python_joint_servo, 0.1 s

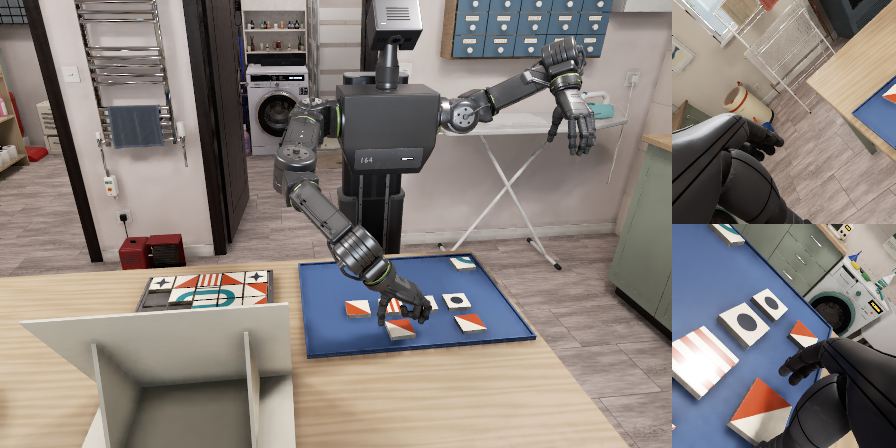R joints 82 17 -97 43 129 -67 -78, 622 -75 897, 0 0 -100, -5 100 0, 68, tips 13 -1 104, 20 79 106, 5 79 105, -9 34 56, -18 33 50. L joints 10 112 17 124 100 -70 41, 417 324 1187, 0 0 -100, -100 -1 0, 81, tips 13 10 103, 18 -89 104, 3 -90 105, -11 -90 102, -24 -88 86. Torso joints 717. Base. Camera 1355 -296 1475, -89 11 -44, 12 99 0
right.servo_j([1.435, 0.299, -1.689, 0.753, 2.246, -1.165, -1.367])
right.gripper.move(0.068)
right.move_thumb(0.013, -0.001, 0.104)
right.move_index(0.020, 0.079, 0.106)
right.move_middle(0.005, 0.079, 0.105)
right.move_ring(-0.009, 0.034, 0.056)
right.move_little(-0.018, 0.033, 0.050)
left.servo_j([0.168, 1.958, 0.304, 2.158, 1.749, -1.219, 0.713])
left.gripper.move(0.081)
left.move_thumb(0.013, 0.010, 0.103)
left.move_index(0.018, -0.089, 0.104)
left.move_middle(0.003, -0.090, 0.105)
left.move_ring(-0.011, -0.090, 0.102)
left.move_little(-0.024, -0.088, 0.086)
torso.move(0.717)
base.move(0.000, 0.000, 0.000)

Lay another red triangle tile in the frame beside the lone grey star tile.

right.servo_j([1.420, 0.291, -1.687, 0.735, 2.244, -1.161, -1.382])
right.gripper.move(0.062)
right.move_thumb(0.013, 0.005, 0.104)
right.move_index(0.020, 0.074, 0.106)
right.move_middle(0.005, 0.074, 0.105)
right.move_little(-0.017, 0.033, 0.050)
